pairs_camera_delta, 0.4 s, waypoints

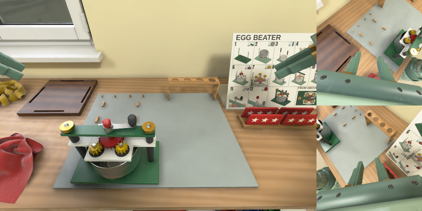R 319 -92 384, -53 38 75, 50 -58 65, 30. L -367 -91 385, 53 40 75, 48 58 -65, 42. Base. Head 0 42. Camera 1280, 0 -74 -67

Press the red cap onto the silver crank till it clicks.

done
